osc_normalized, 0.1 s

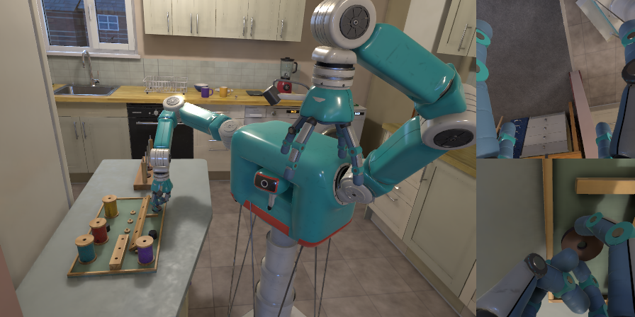R 310 -382 24, 0 0 -100, 22 -97 0, 0, tips 0 24 82, 31 0 124, 0 32 124, 13 0 98. L 374 339 504, 0 0 -100, 0 -100 0, 126, tips 0 73 123, 73 0 123, 0 -73 123, -73 0 123. Base. Camera 783 601 703, -61 -69 -39, -76 64 5

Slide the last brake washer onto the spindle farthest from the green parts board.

[-0.001, 0.002, 0.030, 0.000, 0.000, 0.000, 1.00, 0.000, 0.000, 0.000, 0.000, 0.000, 0.000, 0.000, 0.000, 0.000, 0.000, 0.000, 0.000, 0.000, 0.000, 0.000, 0.000, 0.000, 0.000, -1.00, 0.000, 0.000, 0.000, 0.000, 0.000, 0.000, 0.000, 0.000, 0.000, 0.000, 0.000, 0.000, 0.000, 0.000, 0.000]
